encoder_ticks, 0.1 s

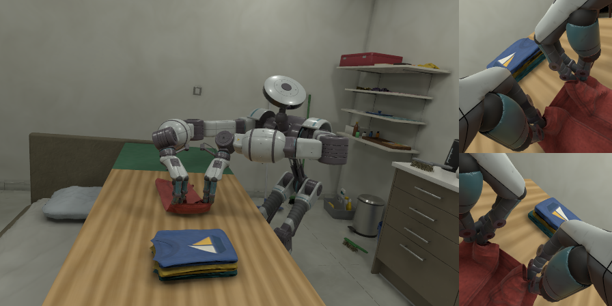R joints 124 14 -83 53 108 -61 -41, 960 73 74, 2 4 -100, 30 95 5, 0, tips 20 51 153, 33 65 155, 6 65 154. L joints 133 37 -98 102 55 -90 104, 846 132 71, 7 -2 -100, -80 -60 -5, 0, tips 21 -49 153, 30 -64 155, 6 -61 154. Torso joints 276. Base. Camera 1723 972 551, -74 -64 -22, -67 74 11
3456,2211,1106,2645,3280,1348,1587,0,20,51,153,33,65,155,6,65,154,3562,2463,928,3206,2673,1023,3235,0,21,-49,153,30,-64,155,6,-61,154,276,0,0,2048

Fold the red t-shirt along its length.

3466,2243,1108,2684,3293,1348,1596,0,25,87,136,29,43,144,7,53,149,3574,2449,937,3219,2678,996,3248,0,26,-85,137,28,-37,142,7,-52,149,276,0,0,2048
